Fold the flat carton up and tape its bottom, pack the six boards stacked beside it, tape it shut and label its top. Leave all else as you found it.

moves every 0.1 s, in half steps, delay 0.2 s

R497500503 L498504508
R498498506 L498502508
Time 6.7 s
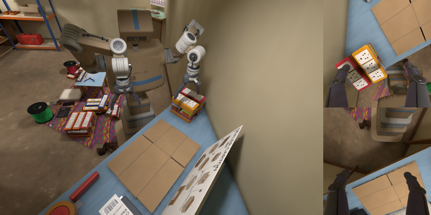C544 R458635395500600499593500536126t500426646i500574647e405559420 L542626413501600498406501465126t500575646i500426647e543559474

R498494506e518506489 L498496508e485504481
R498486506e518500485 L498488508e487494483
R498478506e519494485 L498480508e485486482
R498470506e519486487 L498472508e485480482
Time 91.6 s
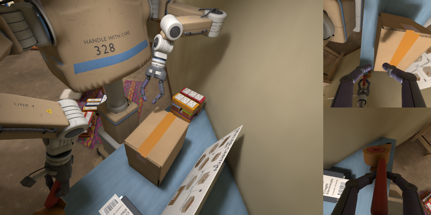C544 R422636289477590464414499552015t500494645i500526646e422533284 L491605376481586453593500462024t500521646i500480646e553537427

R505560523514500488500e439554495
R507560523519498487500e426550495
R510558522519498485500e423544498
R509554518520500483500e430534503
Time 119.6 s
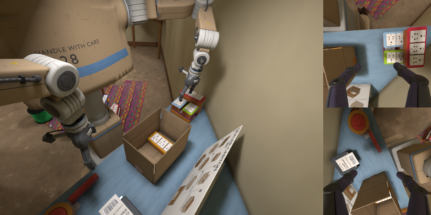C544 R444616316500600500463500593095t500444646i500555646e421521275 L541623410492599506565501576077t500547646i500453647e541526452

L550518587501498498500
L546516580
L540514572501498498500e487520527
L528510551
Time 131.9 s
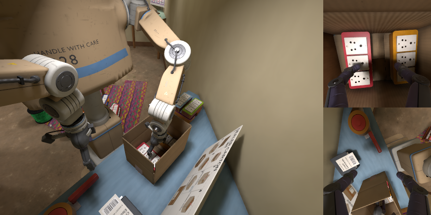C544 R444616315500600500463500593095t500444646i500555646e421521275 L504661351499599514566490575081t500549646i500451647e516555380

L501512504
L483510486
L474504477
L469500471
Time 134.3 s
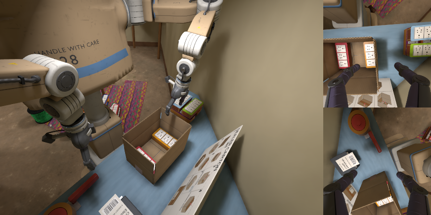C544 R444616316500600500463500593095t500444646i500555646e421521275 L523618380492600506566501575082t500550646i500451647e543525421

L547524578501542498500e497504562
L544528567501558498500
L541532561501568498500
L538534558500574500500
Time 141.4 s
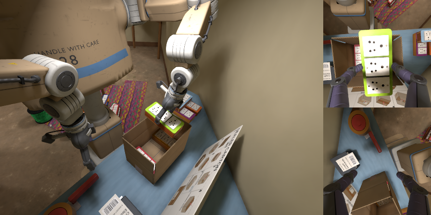C544 R444616315500600500463500593095t500444646i500555646e421521275 L507609353483597516566499575066t500542646i500459647e528516390

hold
hold
hold
hold
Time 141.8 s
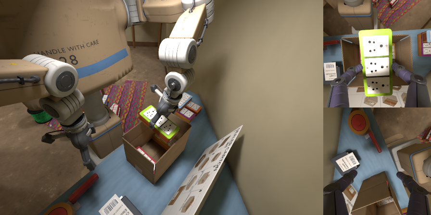C544 R444616315500600500463500593095t500444646i500555646e421521275 L503609349482597517566500575066t500542646i500459647e525517386

L499498504
L501498504
hold
hold
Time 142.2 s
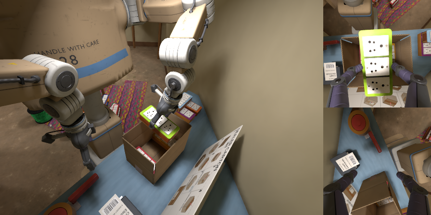C544 R444616315500600500463500593095t500444646i500555646e421521275 L503609349482597516566500575066t500542646i500459647e525517386

hold
L499504504
L499514502
L499526502
L497540501499502497500
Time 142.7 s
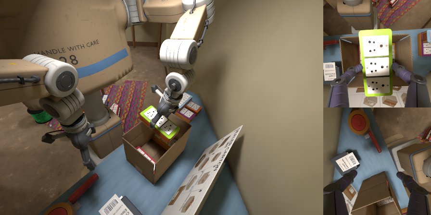C544 R444616316500600500463500593095t500444646i500555646e421521275 L503610349482597516566500575066t500542646i500459647e526518386

L497554503497502497500
L495566503496500494500
L496576505494500494500
L496582507492500491500
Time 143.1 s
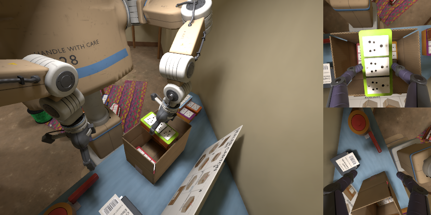C544 R444616315500600500463500593095t500444646i500555646e421521275 L503621349483597515567500574066t500542646i500459647e526524385

L494586506492500491500e490554491
L494586504492500493500e487556488
L495586503494500494500
L497582503496500494500
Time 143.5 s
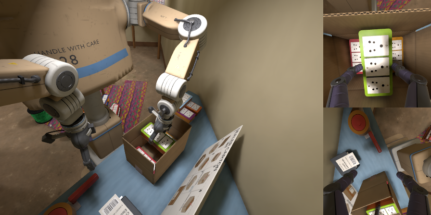C544 R444616316500600500463500593095t500444646i500555646e421521275 L503640349489599511567499574066t500542646i500459647e525536383

L499574504
L499560504496500499500
L497548503
L499536502
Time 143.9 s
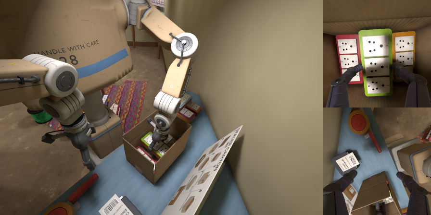C544 R444616315500600500463500593095t500444646i500555646e421521275 L503658350492599508567499574066t500542646i500459647e520549382

L499526502e487532502
L497516501
L499510504
L497504501
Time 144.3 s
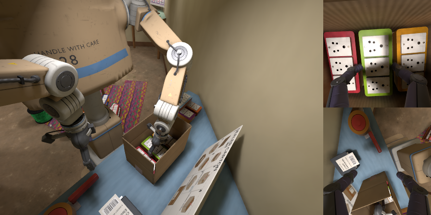C544 R444616315500600500463500593095t500444646i500555646e421521275 L503667350492599508567500574066t500542646i500459647e517557382

hold
hold
Lt500483497i500525495
Lt500494499i500509499
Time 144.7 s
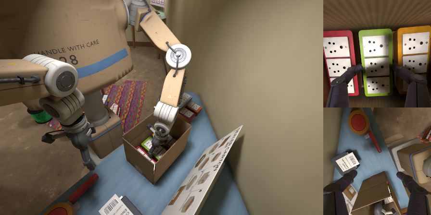C544 R444616316500600500463500593095t500444646i500555646e421521275 L503668350492599507567500574066t500542646i500459647e517559382

L497494501t500501500i500499500
L499490502t500503500i500497500
L499476502
L499460502
L499434502i500499500
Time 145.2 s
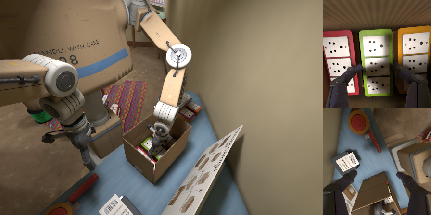C544 R444616315500600500463500593095t500444646i500555646e421521275 L503667350492599507567500574069t500544646i500458647e517559382

L499406504501498498500
L501386504e531420508
L502378507e528412511
L507380517t500499500
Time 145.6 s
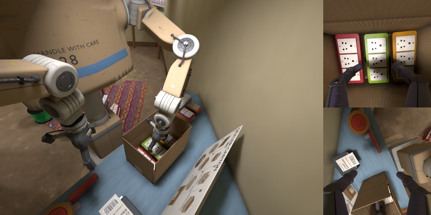C544 R444616315500600500463500593095t500444646i500555646e421521275 L503654349493600507566500575072t500545646i500457647e523549384

L516386528
L530404550
L544426573
L559456592
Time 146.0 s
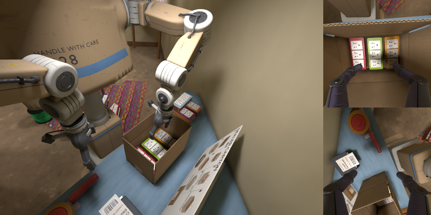C544 R443616315500600500463500593095t500444646i500555646e421521275 L505628352493600506566500575071t500545646i500457647e530531389

L568480604e544478606
L570494610e534486612
L568502610502502501500e525498613
L564512609502510501500e515506605
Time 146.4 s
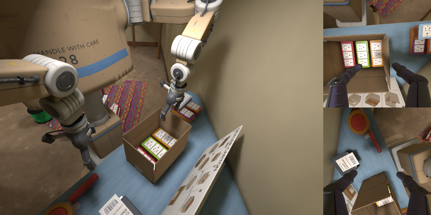C544 R444616316500600500463500593095t500444646i500555646e421521275 L517618371493600506566500575071t500544646i500457647e540523410

L556518606503520499500
L540524597501536498500
L529530587501554498500
L519534579501568498500
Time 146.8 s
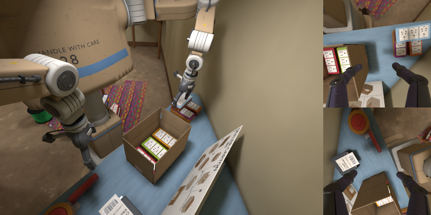C544 R444616316500600500463500593095t500444646i500555646e421521275 L532620395493599507572500570071t500544646i500457647e543523435

L514534576501574498500e490532558
L514534576501576498500e486540565
L513536578501578498500
L513536578501578498500
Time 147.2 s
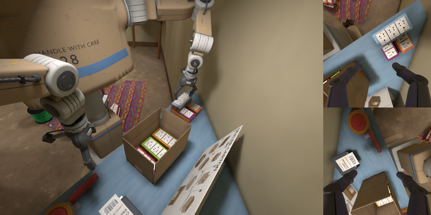C544 R444616316500600500463500593095t500444646i500555646e421521275 L537628413497600509596500529071t500544646i500457647e542529451

L514536576500578500500e469524566
L512530567500572500500e465524562
R496498499 L512528562501564498500
L507518544501546498500
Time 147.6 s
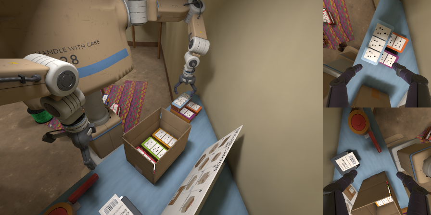C544 R444616316500600500463500593095t500444646i500555646e421521275 L541637430502600509596500472071t500544646i500457647e536535466

L503510530501532498500
L500504515
L497500503500504500500
L498496499
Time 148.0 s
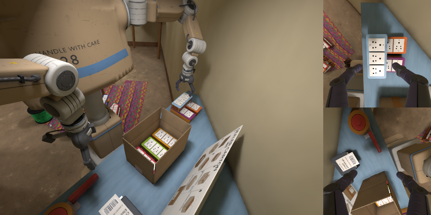C544 R444616316500600500463500593095t500444646i500555646e421521275 L544642441506599508579500439071t500544646i500457647e530537475

hold
L496498499t500504500i500496500
L496508499
L496518499501500498500i500496500
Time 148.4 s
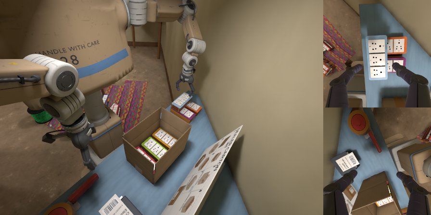C544 R444616316500600500463500593095t500444646i500555646e421521275 L544642441506600508578500437071t500544646i500457647e530537476

L496532499
L496542499
L496544499
L496540499
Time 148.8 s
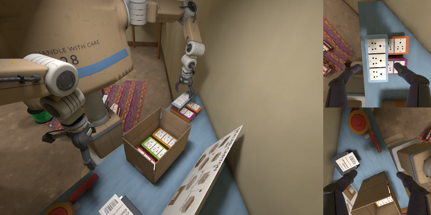C544 R444616316500600500463500593095t500444646i500555646e421521275 L544647441507599508578500437079t500548646i500453647e532539473

L496530499
L496522501
L497512501
L498504499
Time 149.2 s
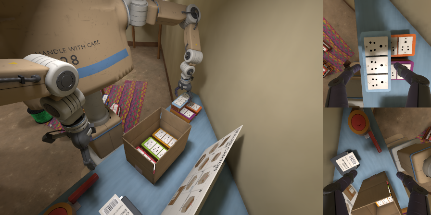C544 R444616316500600500463500593095t500444646i500555646e421521275 L544656441507599508578500437079t500548646i500452647e534542468

hold
hold
hold
hold
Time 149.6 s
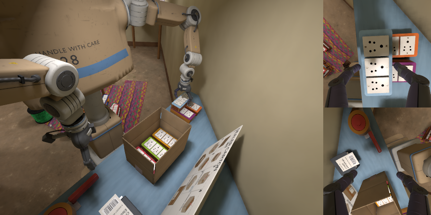C544 R444616316500600500463500593095t500444646i500555646e421521275 L544659441507599508578500437079t500548646i500452647e535543467

hold
L496496499
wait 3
Lt500494500i500510500
hold
Li500505500
Lt500500501
Lt500489499i500516498
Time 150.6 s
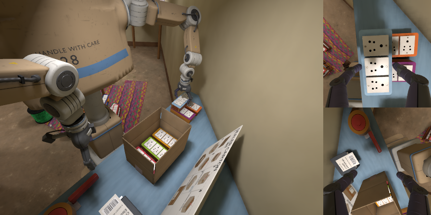C544 R444616316500600500463500593095t500444646i500555646e421521275 L543659441507599508578500437070t500544646i500458647e535543467

Lt500477496i500533492
Lt500469492i500544486
L496496499t500470493i500542487
hold
Lt500474494i500539489
L498490499t500475495i500536490
L498480499t500477495i500535491
L497464497500498500500t500477496i500534492
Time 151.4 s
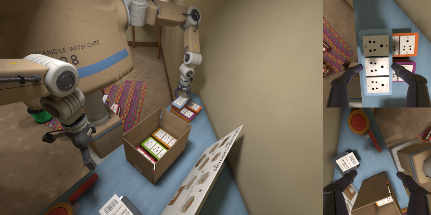C544 R444616316500600500463500593095t500444646i500555646e421521275 L543659440507599508578500437065t500541646i500459646e535544467

L496446492500496500500t500478496i500533492
L497432482500486500500
L496430472502472501500i500532492
L494432458504454501500
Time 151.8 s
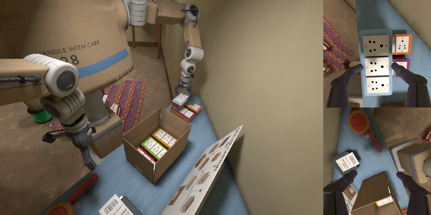C544 R444616316499600500463500593095t500444646i500555646e421521275 L543650439507599508580499439066t500542646i500459646e533541470

L495434444504438499500
L497436438504428499500
L496436434504424501500
L492440432502424501500e526472439
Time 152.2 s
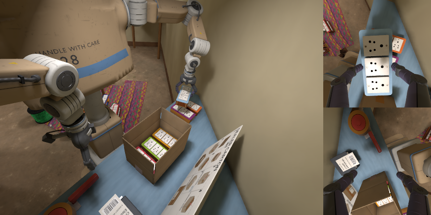C544 R444616316499600500463500593095t500444646i500555646e421521275 L543635429503599512597500474066t500542646i500459646e536537466

Re502502501 L488440431502424501500e522458431
L484442426504430501500e520448424
L479444416504436501500e515444414
L470448404502444501500e508454410
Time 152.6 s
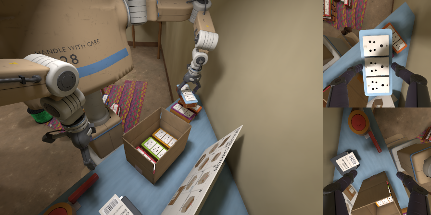C544 R444616316499600500463500593095t500444646i500555646e421521275 L542623414495599513595501530066t500542646i500459646e541531454

L461452397502452501500e501458406
L454460395502462501500e496468402
L448468399503470503500e489482402
L437478400503478505500e480482397
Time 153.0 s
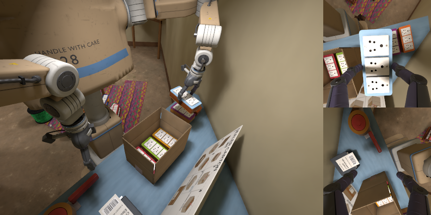C544 R444616316499600500463500593095t500444646i500555646e421521275 L536614395490599512578500562066t500542646i500459646e543520434

L432486405503490505500e472484397
L431492413504496506500e467498399
L435496422504498506500e464508409
L445496436503500505500
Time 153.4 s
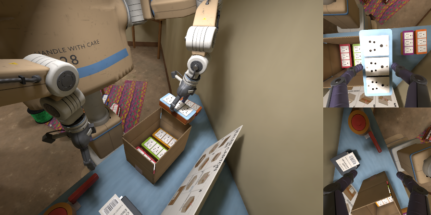C544 R444616316500600500463500593095t500444646i500555646e421521275 L522609371485598514567500574066t500542646i500459646e539515412

L462498456
L478498476499500502500
L490496493499500502500
hold
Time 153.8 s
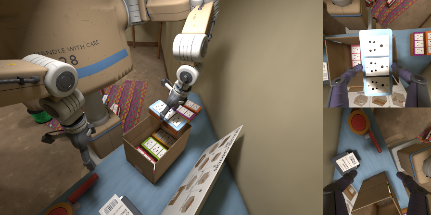C544 R444616315500600500463500593095t500444646i500555646e421521275 L512609359483597516567499575066t500542646i500459646e532517396

hold
hold
hold
L499496504
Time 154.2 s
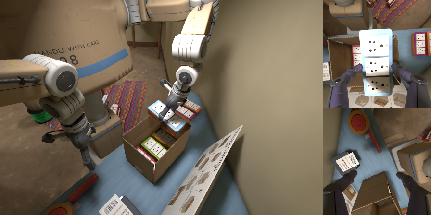C544 R444616316500600500463500593095t500444646i500555646e421521275 L511609358482597516567500575066t500542646i500459646e532517395

L498498506
hold
hold
hold
L497504501
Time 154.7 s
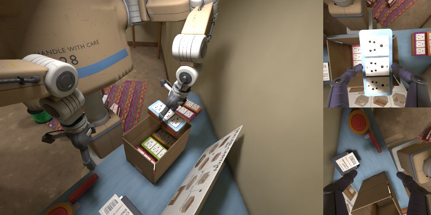C544 R444616316500600500463500593095t500444646i500555646e421521275 L511609358482597516567500575066t500542646i500459646e532517395

L499514502
L499528502
L498540499
L497554501497500497500
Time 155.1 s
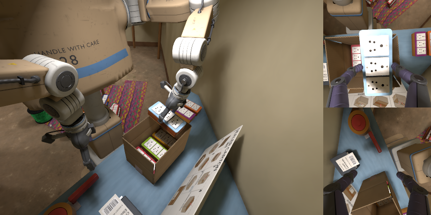C544 R444616316500600500463500593095t500444646i500555646e421521275 L511612358482597516567500575066t500542646i500459646e532518395

L497566503496500494500
L496578505492500491500
L494584504490500491500e498552493
L494586506492500491500e493554489
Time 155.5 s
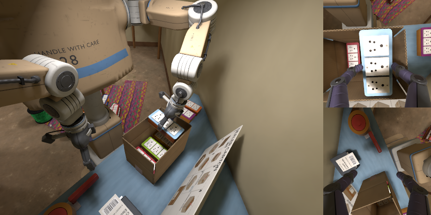C544 R444616315500600500463500593095t500444646i500555646e421521275 L511626358484598514567500575066t500542646i500459646e532527393

L494588504492500491500e489560488
L495578503494500494500
L497564503495500496500
L497548503497500497500
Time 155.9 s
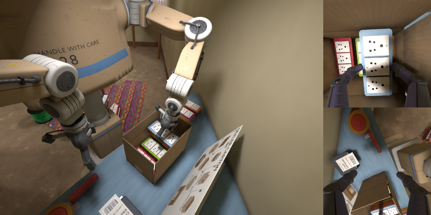C544 R444616316500600500463500593095t500444646i500555646e421521275 L511646359490599509567499575066t500542646i500459646e531539391

L497530501
L497514501
L497506501
hold
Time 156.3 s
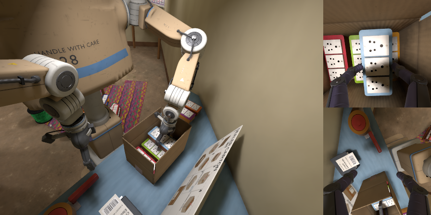C544 R444616316500600500463500593095t500444646i500555646e421521275 L511656359492599508567500575066t500542646i500459646e529548391

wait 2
Lt500489499i500517498
L499494502t500501500i500501500
Lt500502500i500498500
L497490501t500504500i500496500
L497478501t500504500i500496500
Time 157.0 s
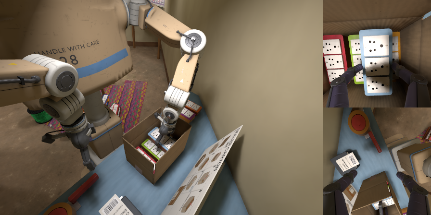C544 R444616315500600500463500593095t500444646i500555646e421521275 L511657359492599507567500575067t500543646i500459647e528549391

L496462501t500503500
L496436501
L496410501e515436507
L495392503i500499500e514422509
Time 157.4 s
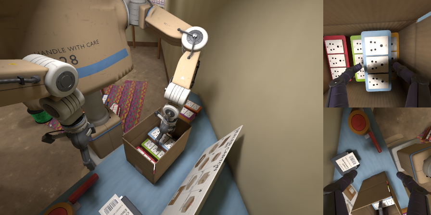C544 R444616315500600500463500593095t500444646i500555646e421521275 L510652358492599507567500575076t500547646i500455647e530546391

L498384508500500500500e515418519
L507398525
L521416547
L540446572
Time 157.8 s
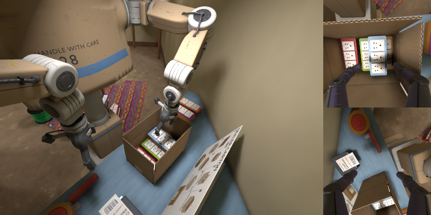C544 R444616315500600500463500593095t500444646i500555646e421521275 L510631359493600506567500575077t500547646i500454647e533530395

L554470593
L563490606
L564504609e520496607
L559518603
